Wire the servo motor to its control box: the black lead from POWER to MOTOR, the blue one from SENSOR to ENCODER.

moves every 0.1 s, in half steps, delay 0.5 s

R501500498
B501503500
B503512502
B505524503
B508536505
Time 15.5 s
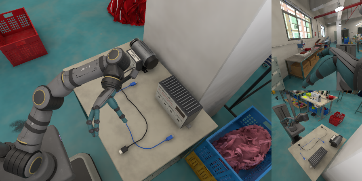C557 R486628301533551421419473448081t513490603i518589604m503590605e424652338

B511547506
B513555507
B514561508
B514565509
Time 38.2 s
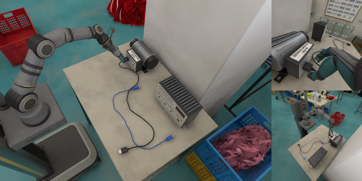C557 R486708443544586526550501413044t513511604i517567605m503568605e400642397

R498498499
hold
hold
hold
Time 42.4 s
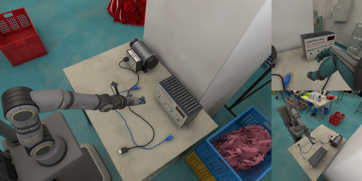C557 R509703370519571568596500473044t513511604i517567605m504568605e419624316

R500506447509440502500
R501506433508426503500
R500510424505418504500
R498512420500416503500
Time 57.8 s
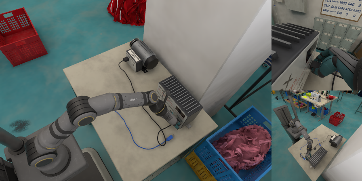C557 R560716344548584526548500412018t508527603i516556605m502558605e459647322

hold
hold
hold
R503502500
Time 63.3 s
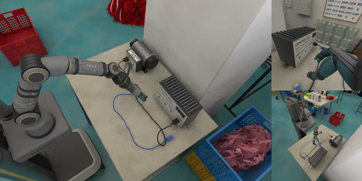C557 R515704379547584529553500415044t513511604i518567605m503568605e413631358

R501500498
hold
hold
hold
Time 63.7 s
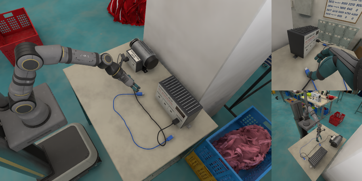C557 R507704391547584529553500415044t513511604i518567605m503568605e405631370

hold
R500504500498508503500t500503500i500497500m500497500
R500510500497516508500t500509500i500494500
R499516502494528511500t500502500i500498500m500499500
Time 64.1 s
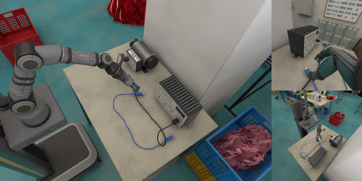C557 R507704391547584529553500415044t513511604i518567605m503568605e405631370

R499520502494536515500t500508499i500495499m500497500
R496522502492540517500t500498500i500501500m500499500
R496522502494542518500i500501500
R498526503494542518500
R500530503496542519500
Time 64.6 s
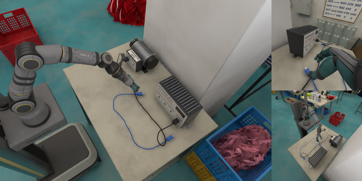C557 R507705391546585526549500413036t513516604i518564605m503565605e407633372

R503532502497538518500
R506532502499532514500
R507526500500522510500
R506522499500516507500
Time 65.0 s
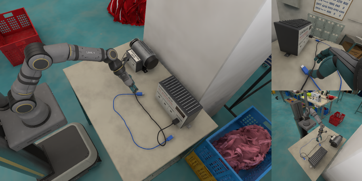C557 R506708390542590512528500404036t513516604i518564605m503564605e414638377

R504512498
R504508498499506502500
hold
hold
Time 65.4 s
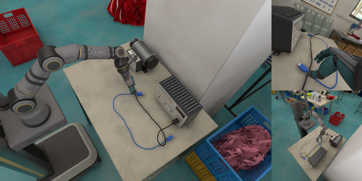C557 R507714391535594503507500400037t513515604i518564605m503564605e421647381

hold
hold
hold
R508508499t500502500i500499500
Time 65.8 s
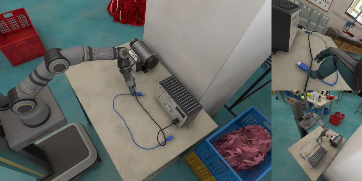C557 R507716391533594500501500400037t513515604i518564605m503564605e423650382

R516520499t501511498i500493499m500497499
R521534498502500501500t500504500i500498500m500499500
R521542498t501511498i500493499m500496499
R521542498t499495501i500502501m500500501
R520536497
R517524498t499493501
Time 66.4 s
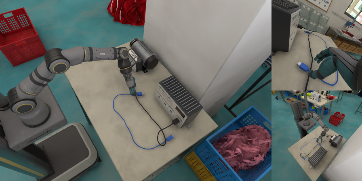C557 R508716391533594500501500400036t513515604i518564605m503564605e423650382

R511516498
R508508499
hold
hold
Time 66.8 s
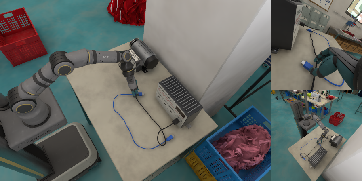C557 R511723390532595501501500400024t513523603i518558605m503561604e426655383

hold
R494488501t500498500i500502499m501504501
R487472500
R476456499i500502500m501505501
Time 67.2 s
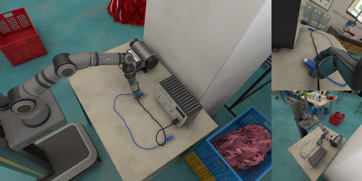C557 R513726390532595500501500400032t512517604i518562606m503561605e428659383

R468452499m500502500
R468458499m499500500
R476468499m499499500
R484480501
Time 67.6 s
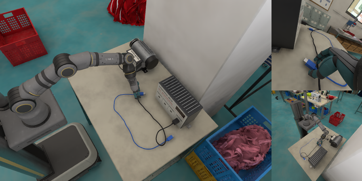C557 R513725390532595500501500400034t512516604i518562605m504563605e428657383

Rm500499500
R497496500
hold
hold
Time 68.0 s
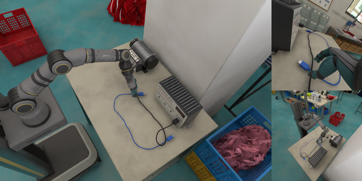C557 R508718390533594501501500400037t512515604i518564605m504565605e423650382

hold
hold
R511502498500496500500t500501500i500499500
R524506498500490500500t501509499i500494499m500497499
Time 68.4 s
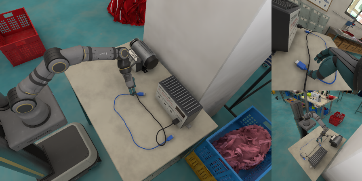C557 R507716390532595501501500400037t512515604i518564605m503564605e422649382

R537512498500484500500t500502500i500498500m500498500
R542520497500482500500t501507499i500495499m500497499
R540530497500480500500t500498500i500501500m500499500
R532538497498478499500
R522538497498480499500t500497501
R511534498500482500500
R504524498501488498500e503498490
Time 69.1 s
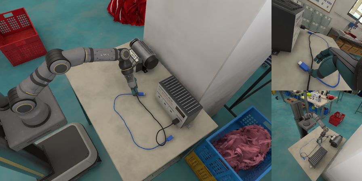C557 R512718390532595503508500400029t513519604i518560605m503562605e424652382

R501518498501492498500
hold
R501504498500498500500
R500502500
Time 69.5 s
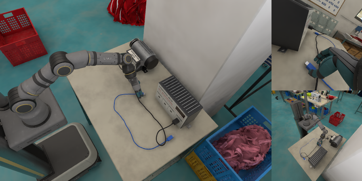C557 R516724390532595506519500402031t513518604i518561605m503561605e426654381

hold
hold
Rm500500501
Rt500504500i500498501m500498501
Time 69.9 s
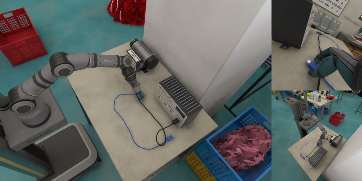C557 R516726390532594507523500403031t513518605i518561605m503561605e427654380

Rt500506500i500493501m500492501
Ri500490500m500495500
Rt500505500i500493500m500494500
Rt500504500i500496500m500495500
Rt500505498i500495498m500498499
Rt501517494i499487495m500496498
Rt503527488i499480491m500494496
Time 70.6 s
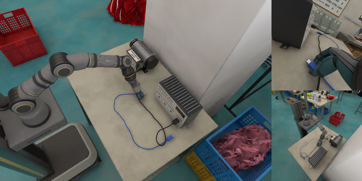C557 R516726390532594507523500403021t513522605i518555606m504556606e427654380

R500498500t503519493i499485494m500496498
R500488500t503516495i500486495
R500476500t504519493i500484494m500496499
R501462498t504518493i499485494
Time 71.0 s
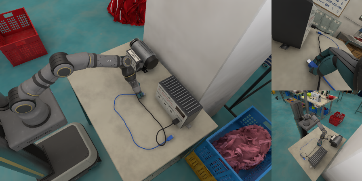C557 R516726390532595507523500403014t512526604i518552605m504552604e427654380

R500454497t504517494i498486495
R500456497t504515494i498487495m500497498
R500462500t504514495i500488495
R500472500t504513496i500488496m500498499
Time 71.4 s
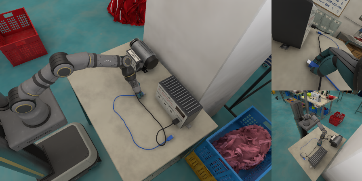C557 R516725390532595507523500403012t512527604i519551605m503552604e426653380

R500482500
Rt504514495
Rt503516495i499486495m500495499
hold
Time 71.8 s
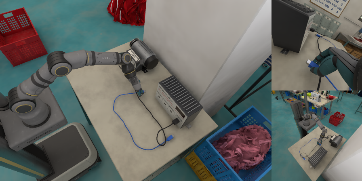C557 R516719390532594508523500403012t512527603i517551605m503552604e425651379

hold
Rt504515496i499488496m501497499
Rt504514496
R494496508500496500500t504512496i499489496m500498499
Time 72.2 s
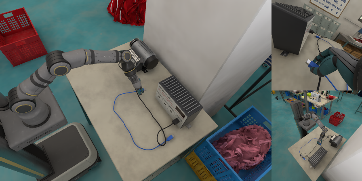C557 R516716390532595507523500403012t513527604i518551605m503552604e425650379

R482488524500492500500t503511497i499490497
R462482547500484500500t502510497i499491497m500499499
R441478568500478500500t502509497
R427478583500472500500
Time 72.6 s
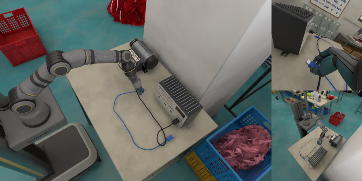C557 R516716390532595507523500403012t513526604i518551606m504551604e425650379

R421484591500470500500t503511497i499490496m500498499
R421494595500468500500t503515495i499487495m500496499
R424504598500468500500t504519493i499486494m500495498
R433510595500470500500t504520493i499485494
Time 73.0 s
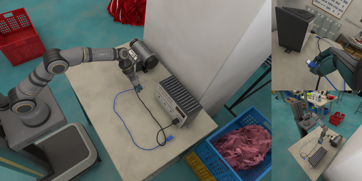C557 R512714395532594509528500404013t513526604i518551606m503551604e422648379

R446516585500476500500e486496515
R462516567500480503500t503516495i498488495m500497498
R475514549500486503500t503512496i498490496m500498499
R488510533502490501500t503511497i499490497
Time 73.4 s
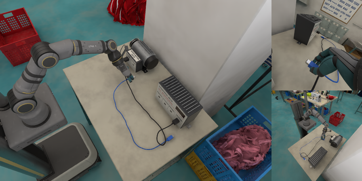C557 R498712412530594515547500412012t513526604i518551605m504551604e412640382

R494504518i499491497
R498502509i499490497
hold
Rt503511497
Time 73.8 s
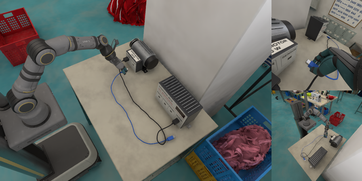C557 R491714424527594518557499418012t513526604i518551605m504551604e410639384

hold
hold
Rt502510498i500491497m500499500
hold
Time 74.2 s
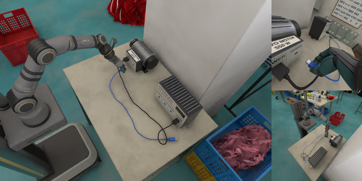C557 R489715427527594520559500420013t513526604i517551606m503551604e410640385

hold
Rt502509497i499492497
Rt502507498i499493498
Rt502506499i499494498m500500499
hold
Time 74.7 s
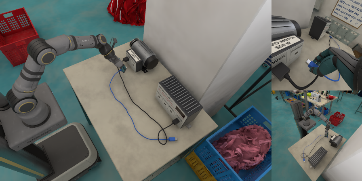C557 R489715427527594520559500420013t513525604i518551606m503551604e410640385

Rt502507498i500493498
Rm500499500
hold
Rt501508498i500493497
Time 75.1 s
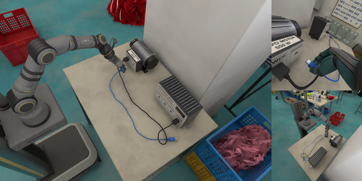C557 R489715427527594520559500420013t513525604i517551606m503551604e410640385

Rt501509497i500492497
Rm500498499
Rt502511497i499491497
R504500501497500500500t502513497i499490497m500497499
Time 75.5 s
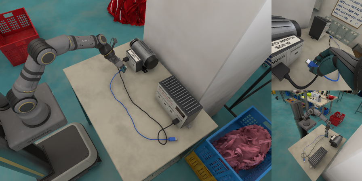C557 R489715427527594520559500420013t514525604i518551606m503551604e410640385

R514500508496500502500t502514496i499489496
R525500514494500505500m500496499
R533500520492502507500t502512496m500497499
R537500520492502507500t502511497i499491497
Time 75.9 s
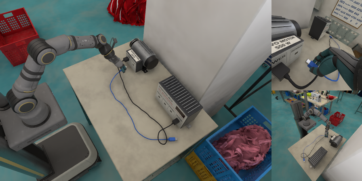C557 R489715427527594520559500420013t513525604i518551605m503551604e410640385

R534500518492502507500
R528500516
R522500511498500503500t501513496i500490496
R516500509t501511497i500491497
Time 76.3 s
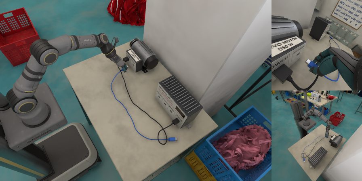C557 R492715429525595517559499419012t513526604i518550605m503551604e413644387

R512498507t501508498i500493498m500499500
R511498506
R509498504
R508498503t501508498
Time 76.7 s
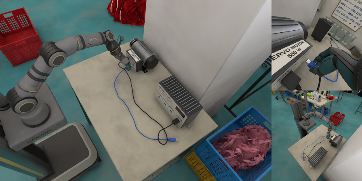C557 R497716432522597513558498419013t514526604i517551605m503551604e416649390

R508500503
Rt503509498m501497499
R505500504
hold
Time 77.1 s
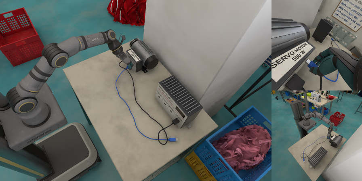C557 R499715433521597513559498419013t512525604i518551606m503551605e418652392

hold
R492500497
R480500490t505508498
R464500478
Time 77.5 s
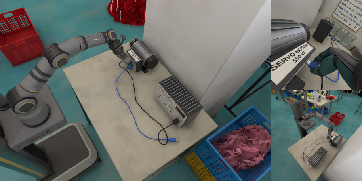C557 R499716433521597513559498419013t511526604i518550606m504552605e419653392

R453498469t502506498i499494498m500498499
R450498467t501507498
R456498472t501508498
R467500478t501511497i500492497
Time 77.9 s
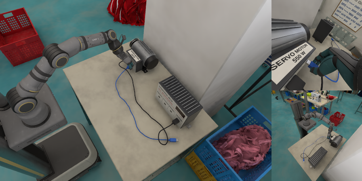C557 R498716433521597513559498419013t513525605i518550606m504551605e418652392

R478500483t501513497i500491497m500497499
R486500489t501511497i500492497m500498499
Rt501509498i500493498
Rt501508498i500494498m500499499
